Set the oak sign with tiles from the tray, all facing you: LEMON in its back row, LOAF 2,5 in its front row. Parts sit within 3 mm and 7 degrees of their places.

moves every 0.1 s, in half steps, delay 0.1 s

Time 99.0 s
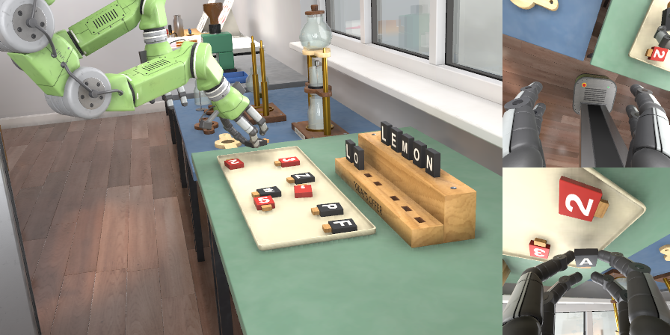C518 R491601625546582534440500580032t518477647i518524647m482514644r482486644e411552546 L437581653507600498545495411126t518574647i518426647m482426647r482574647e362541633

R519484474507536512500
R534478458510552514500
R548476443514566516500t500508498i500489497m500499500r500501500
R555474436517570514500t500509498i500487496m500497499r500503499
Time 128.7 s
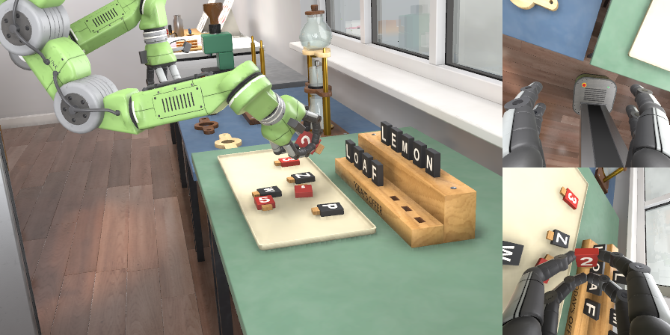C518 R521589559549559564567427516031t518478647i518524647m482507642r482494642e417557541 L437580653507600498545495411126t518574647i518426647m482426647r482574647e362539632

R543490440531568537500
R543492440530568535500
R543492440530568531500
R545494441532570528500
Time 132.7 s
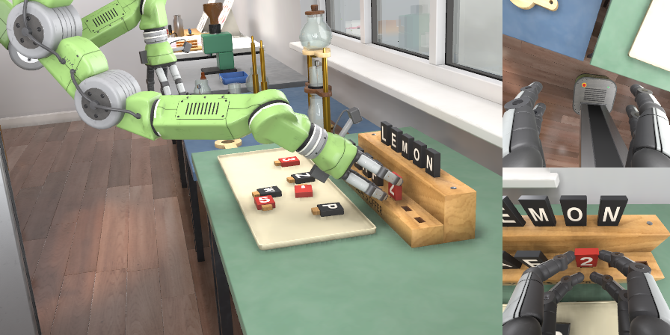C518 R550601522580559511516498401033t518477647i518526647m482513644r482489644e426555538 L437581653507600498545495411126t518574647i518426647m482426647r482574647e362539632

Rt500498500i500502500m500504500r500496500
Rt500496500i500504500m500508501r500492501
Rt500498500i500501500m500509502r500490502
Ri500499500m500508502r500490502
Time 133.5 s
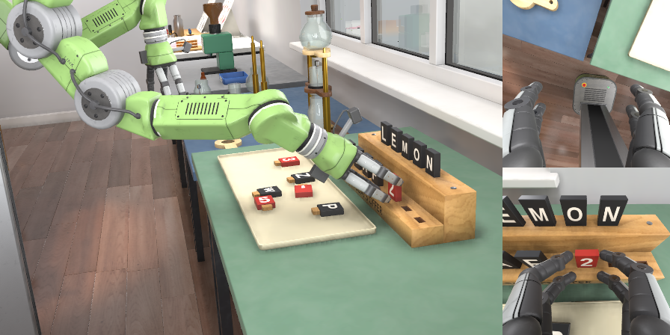C518 R550601522580559511516498401039t518473647i518527647m482525646r482475646e426555538 L437581653507600498545495411126t518574647i518426647m482426647r482574647e362539632

R485482502488486500500r500499500
R485488505475470498500
R484490511462454497500
R480494516456442495500t500499499i500501500m500502500r500498500
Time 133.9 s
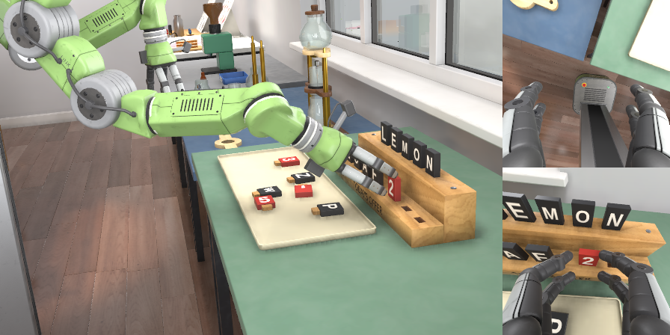C518 R547598523579560515527488404038t518473647i518527647m482526646r482474646e425555538 L437581653507600498545495411126t518574647i518426647m482426647r482574647e362539632

R478494519453436492500
R477494521453434489500
R477494521452432486500
R476496523454432483500
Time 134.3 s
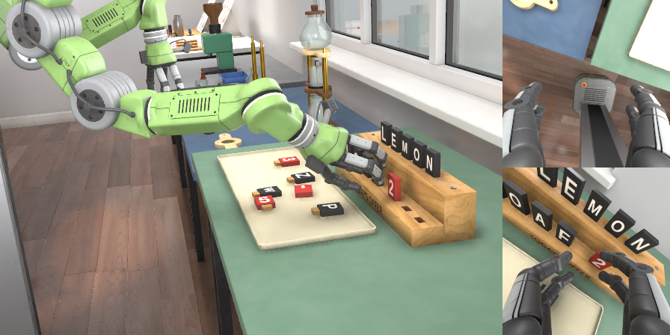C518 R542597527572563528563456436040t518472646i518528647m482528646r482472646e425556537 L437581653507600498545495411126t518574647i518426647m482426647r482574647e362539632

R476498523458432480500
R478496524457432478500
R478496524458430476500
R478498524460430474500
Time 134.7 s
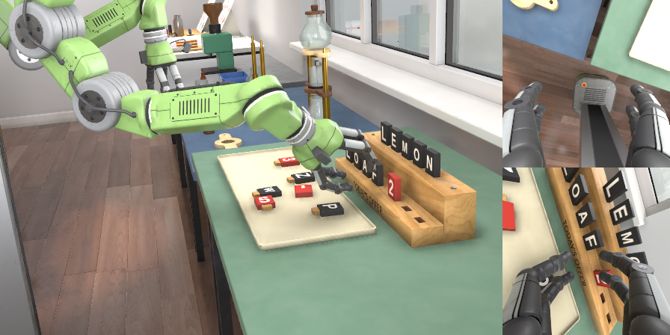C518 R537597533564565542573433493040t518472646i518528647m482528646r482472647e426556536 L437580653507600498545495411126t518574647i518426647m482426647r482574647e362539632

R476498523462430471500
R475496524463430469500
R475496524464430467500
R478496524465430466500
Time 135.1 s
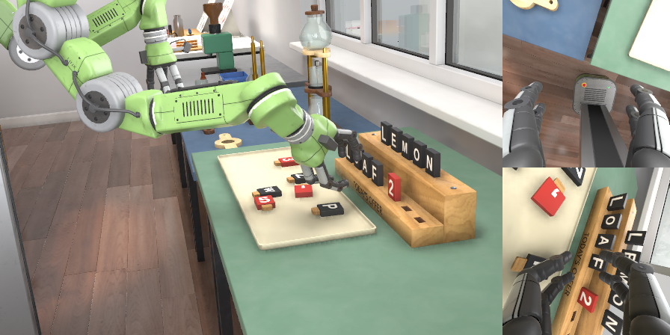C518 R532597538552567553546425548040t518472646i518528647m482528646r482472647e428556535 L437581653507600498545495411126t518574647i518426647m482426647r482574647e362539632

R478496524465430466500
R477496525468430465500
R477492525469428463500
R476494523469428463500
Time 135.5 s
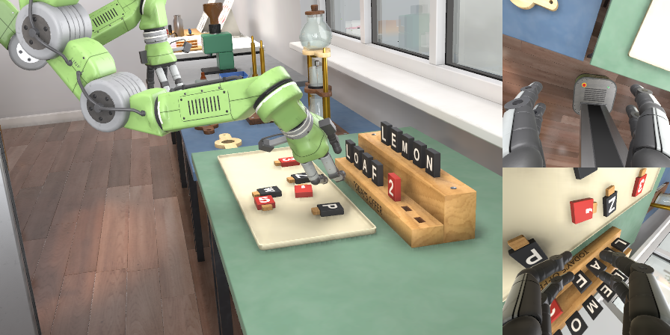C518 R527596544540569560493437578040t518472646i518528647m482528646r482472647e430556535 L437580653507600498545495411126t518574647i518426647m482426647r482574647e362539632

R475496524470426465500
R477494525472426466500
R478494524475424468500
R477498525477422469500
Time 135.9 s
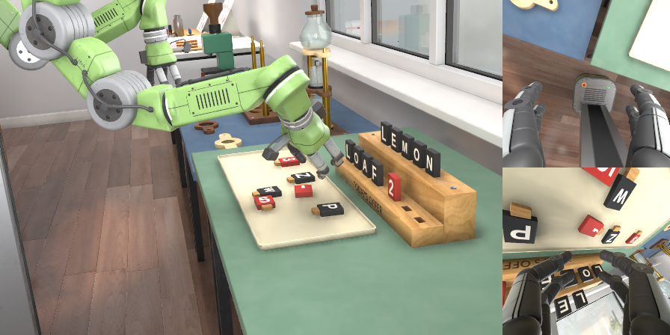C518 R521595550523575562430469565040t518472646i518528647m482528646r482472647e434555535 L437580653507600498545495411126t518574647i518426647m482426647r482574647e362539632

R477500525480422468500
R478504524482424469500
R484506518486440477500
R487508513492458486500
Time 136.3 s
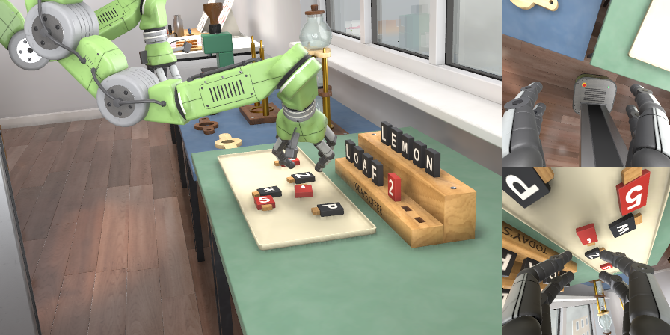C518 R517596555508580559403493523040t518472646i518528647m482528646r482472647e437554536 L437581653507600498545495411126t518574647i518426647m482426647r482574647e362539632

R493504507497478493500
hold
R497498501
hold
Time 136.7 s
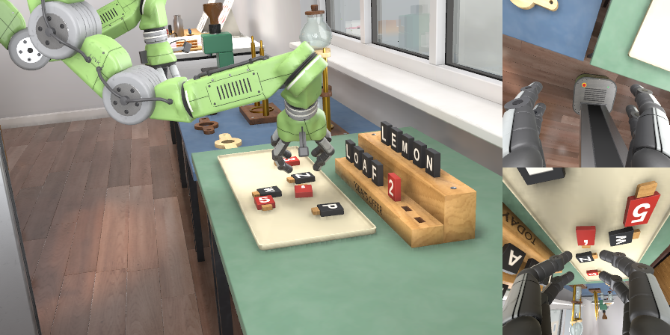C518 R515597556502582557400500503040t518472646i518528647m482528646r482472647e439554537 L437580653507600498545495411126t518574647i518426647m482426647r482574647e362539632

R497502501
R498524499
R498546499
R498546499
R498532499
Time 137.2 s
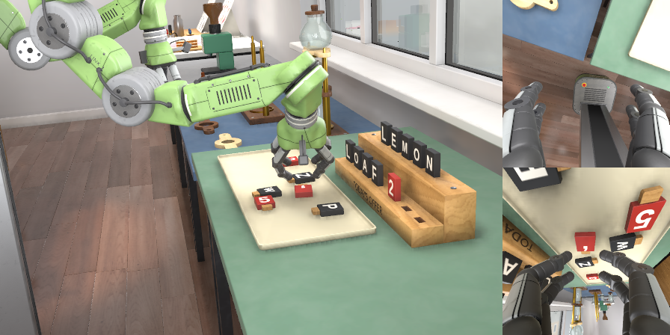C518 R515603556501582557400499503040t518472646i518528647m482528646r482472647e439555537 L437580653507600498545495411126t518574647i518426647m482426647r482574647e362539632

R498524499
R498518499499502497500
R497512501
R497506501
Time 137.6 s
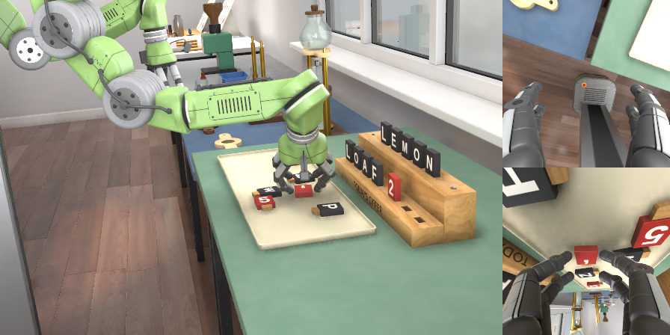C518 R515609556502582557400500504040t518472646i518528647m482528646r482472647e438556537 L437580653507600498545495411126t518574647i518426647m482426647r482574647e362539632

R497504501500500500500
hold
hold
Rt500502500i500498500m500498500r500503500
Rt500507500i500492500m500493500r500508500
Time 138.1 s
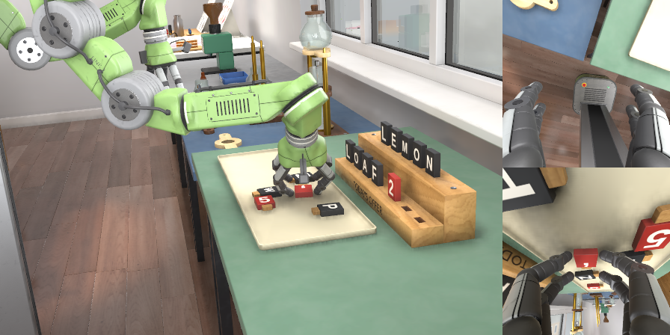C518 R515610556502582557400500504039t518472646i518527646m482528646r482472647e438556537 L437581653507600498545495411126t518574647i518426647m482426647r482574647e362539632

Rt500503500i500499500m500499500r500501500
Rt500504500i500493499m500494499r500507499
Rt500507497i500486496m500489496r500511496
Rt500512496i500481494m500483494r500518494
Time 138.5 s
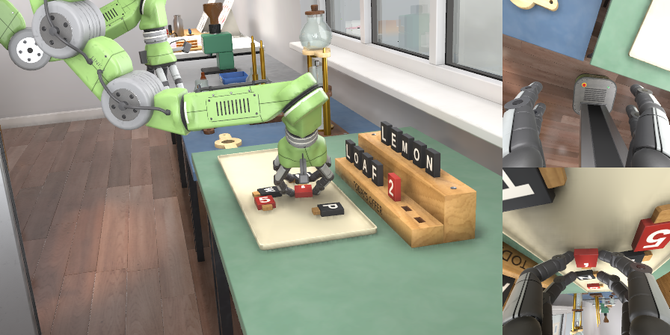C518 R515610556502582557400500504033t518476646i518524646m482521645r482480646e438556537 L437581653507600498545495411126t518574647i518426647m482426647r482574647e362539632

R498498499r500514495
R498490499t500513496i500481494m500490497r500509497
R499478502t500511497i500484496m500498501r500501500
R499460502t500507499i500490498m500506504r500494503
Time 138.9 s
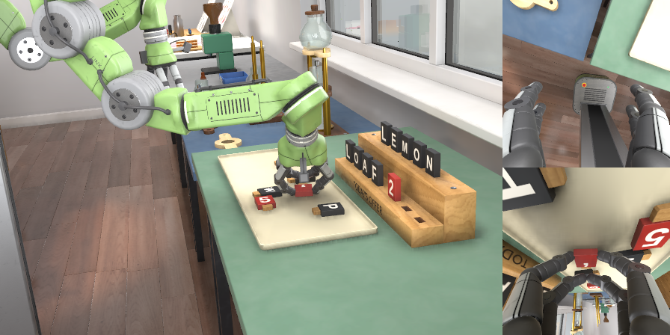C518 R515609556502582557400500504031t518476646i518523646m482508640r482493641e438556537 L437581653507600498545495411126t518574647i518426647m482426647r482574647e362539632

R497448501t500506499i500492499m500508504r500492504
R497464501i500491498r500493503
Rt500508498i500489497m500501500r500498500
Rt500506498i500491497m500501500r500499500
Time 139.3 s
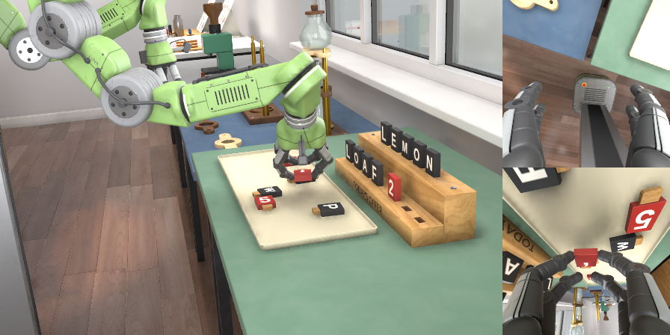C518 R515601556503582557400500504032t518476647i518524647m482515645r482486645e438555537 L437580653507600498545495411126t518574647i518426647m482426647r482574647e362539632

hold
hold
Ri500491498
R499494494501510503500
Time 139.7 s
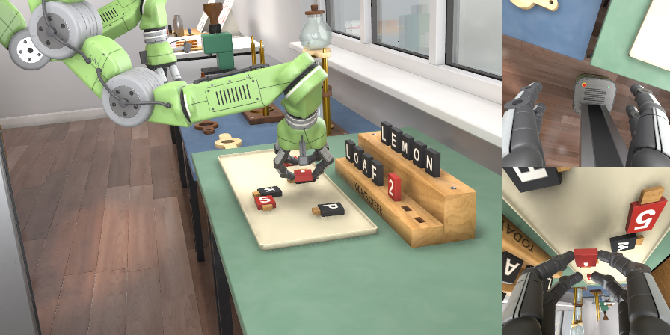C518 R515601556502582557400500504032t518476646i518524646m482515644r482486644e438555537 L437580653507600498545495411126t518574647i518426647m482426647r482574647e362539632

R504488486504528509500
R512484474505548518500
R516482463508568524500
R522482455513578527500t500508498i500489497m500499499r500502499
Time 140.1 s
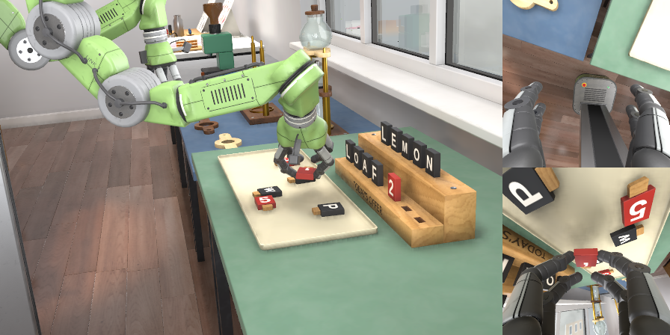C518 R518599552510581558405490531032t518476646i518524647m482515644r482486644e437555536 L437580653507600498545495411126t518574647i518426647m482426647r482574647e362539632

R525482450518578528500t500509498i500487496m500497499r500503499
R524484447519578529500t500510497i500485495m500495498r500505498
R523486448522578528500t500511497i500483495m500494498r500506498
R524486451527576529500t500513496i500481494m500494498r500506498
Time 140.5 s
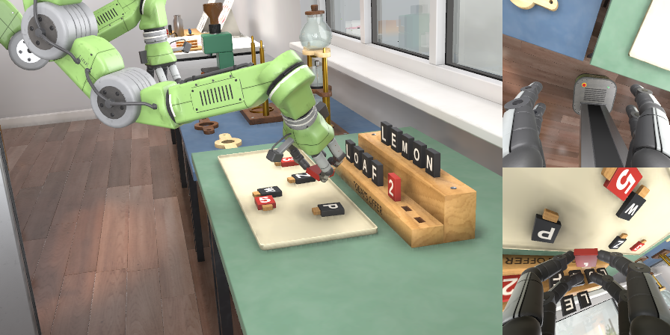C518 R524595541528577557444465575031t518476647i518524646m482512643r482489643e435554533 L437580653507600498545495411126t518574647i518426647m482426647r482574647e362539632

R524484451528576530500m500495498r500505498e498502489
R523484453529574528500e496502491
R523484456532574528500e495498492
R523484460534574529500e497496493
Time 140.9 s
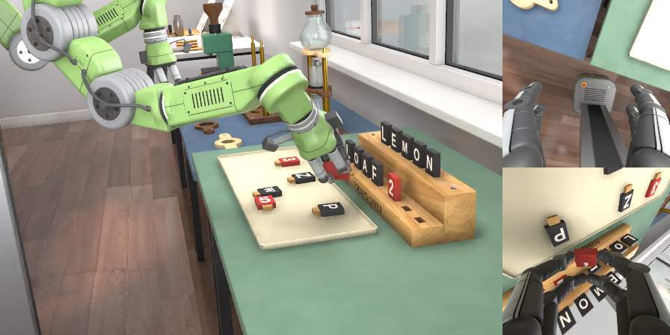C518 R530592530543573554501440580031t518477647i518523646m482507641r482493641e434554531 L437580653507600498545495411126t518574647i518426647m482426647r482574647e362539632

R521484464537572528500e496498495
R520484465539570527500
R520484468540570526500
R520484472542570524500
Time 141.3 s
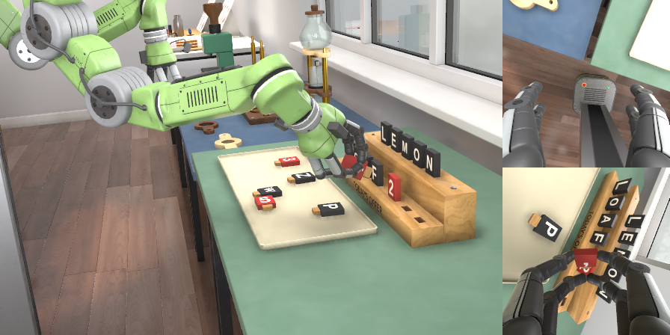C518 R536589520557568546556427539031t518477647i518523646m482507641r482493641e434553529 L437581653507600498545495411126t518574647i518426647m482426647r482574647e362539632

R519484477543568522500
R518486479544568523500
R517486480545568522500
R517486485548568518500
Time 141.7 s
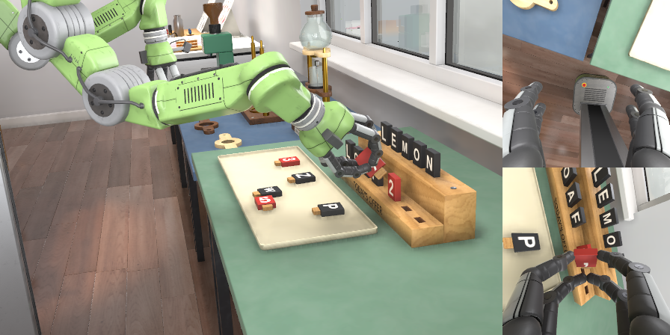C518 R541586515566565536574436479031t518477647i518523646m482507641r482493641e433552530 L437580653507600498545495411126t518574647i518426647m482426647r482574647e362539632

R517490487549566517500
R519494489547566516500
R519496489548566514500
R521500490552564512500
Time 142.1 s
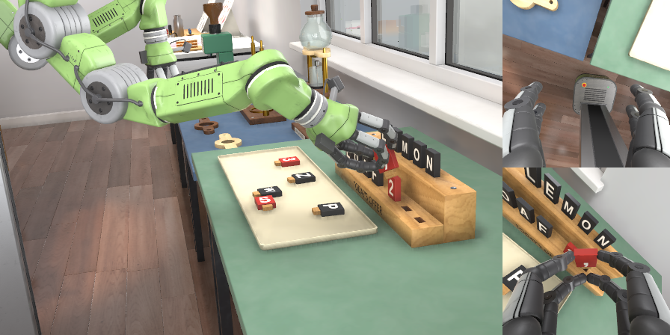C518 R546585512574563524556463426031t518477647i518523646m482507641r482493641e431551531 L437580653507600498545495411126t518574647i518426647m482426647r482574647e362539632

R521508490554564508500
R518516490547556504500
R516518494535542501500
R509514496521526501500
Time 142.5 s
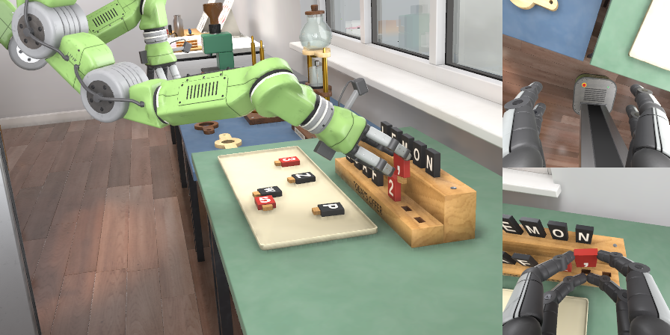C518 R551588509579560514521495402031t518477647i518523646m482507641r482493641e432551533 L437580653507600498545495411126t518574647i518426647m482426647r482574647e362539632

R501506498509512501500
Rt500511496i500484495m500501501r500499501
Rt500507498i500490498m500507503r500493503
Rt500506498i500492498m500508503r500492503
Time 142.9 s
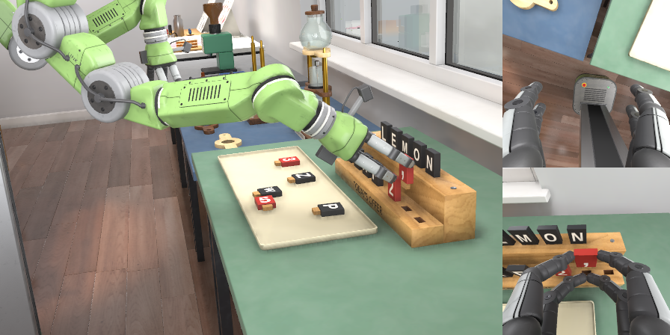C518 R552589509579559512516500401031t518477647i518523646m482508642r482493642e432551533 L437581653507600498545495411126t518574647i518426647m482426647r482574647e362539632

R499504502
R499516502499500497500i500491497
R499528502
R499536502
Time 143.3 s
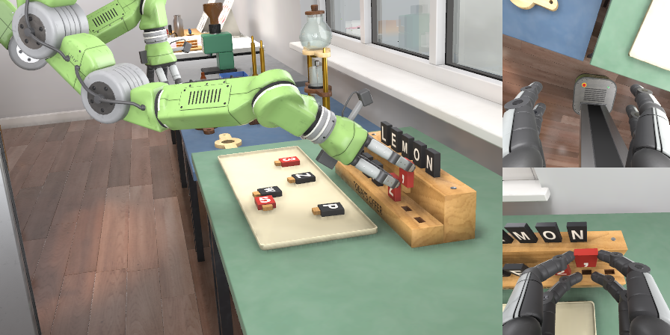C518 R552591509580559512516499401032t518476646i518524647m482515644r482486644e432552533 L437581653507600498545495411126t518574647i518426647m482426647r482574647e362539632

R497534501
R498522499
R497514501
R497510501
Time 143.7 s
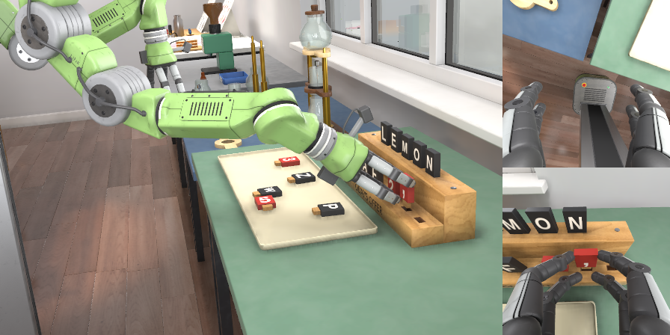C518 R552598509580558512516499401032t518476646i518524646m482515644r482486644e432553533 L437580653507600498545495411126t518574647i518426647m482426647r482574647e362539632

R497506501
R497502501
hold
hold
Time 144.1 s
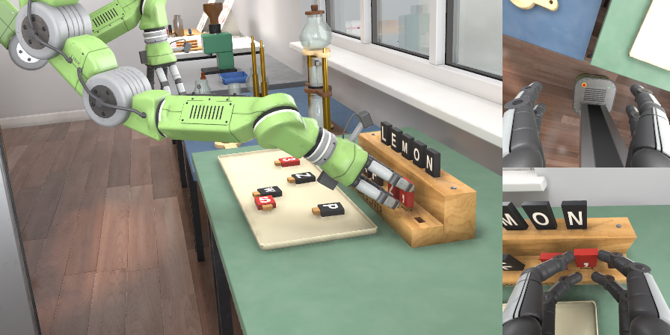C518 R552600509580559512516499401032t518476646i518524646m482515644r482486644e432553533 L437581653507600498545495411126t518574647i518426647m482426647r482574647e362539632

hold
R498500499
R498504499t500505499i500493499
Rt500502500i500498500
R497500501t500499500i500501500
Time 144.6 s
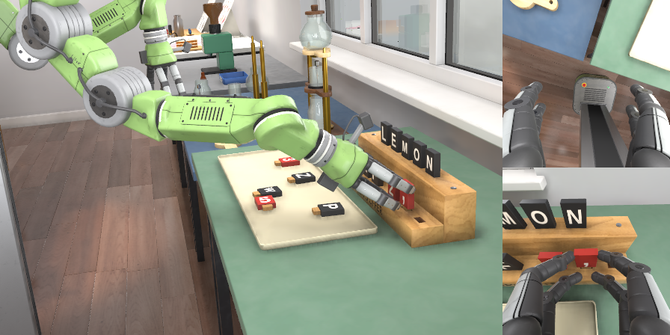C518 R552601509580559512516499401033t518476647i518525647m482515644r482486644e432553533 L437581653507600498545495411126t518574647i518426647m482426647r482574647e362539632

Rt500499500i500501500m500502500r500498500
Rt500498499i500502499m500503500r500497500
Rt500497500i500502500m500504500r500496500
Rt500498500
